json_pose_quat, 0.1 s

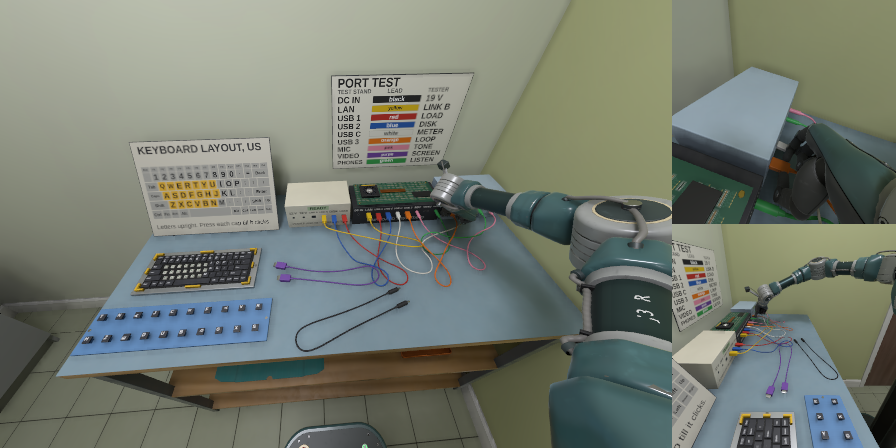R 676 -448 43, 39 -3 -92, -5 -100 1, 7, tips 15 31 107, 18 61 110, 7 46 62, -10 43 55, -22 42 51. Base. Head -4 45. Camera 135 -11 573, 70 -5 -71, -7 -100 0
{"arm": {"position": [0.676, -0.448, 0.043], "rotation": [0.009, 0.979, -0.022, 0.201], "gripper": 0.007, "thumb": [0.015, 0.031, 0.107], "index": [0.018, 0.061, 0.110], "middle": [0.007, 0.046, 0.062], "ring": [-0.010, 0.043, 0.055], "little": [-0.022, 0.042, 0.051]}, "base": [0.000, 0.000, 0.000], "head": [-0.070, 0.786]}

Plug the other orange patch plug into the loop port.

{"arm": {"position": [0.668, -0.448, 0.062], "rotation": [0.008, 0.977, -0.015, 0.211], "gripper": 0.011, "thumb": [0.015, 0.029, 0.107], "index": [0.018, 0.065, 0.109], "middle": [0.007, 0.045, 0.064], "ring": [-0.010, 0.042, 0.057], "little": [-0.022, 0.041, 0.052]}}
